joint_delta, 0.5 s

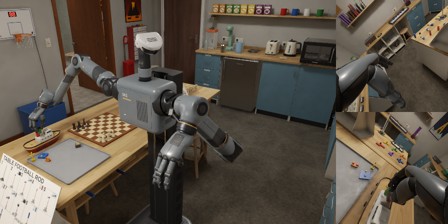R joints 14 116 -88 83 37 39 61, 313 -702 140, 1 1 -100, 100 7 1, 13, tips 16 33 123, 25 63 125, 6 62 124, -14 43 56. L joints -3 61 43 132 74 -103 20, 417 439 405, 0 0 -100, -100 0 0, 96, tips 17 13 122, 29 -106 123, 6 -107 125, -18 -107 121. Torso joints 715. Base. Camera 938 838 914, -72 -56 -42, -62 79 0

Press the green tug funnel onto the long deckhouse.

R498468495487522488471488t505524491i499484495m500490496r500499501 B500500500
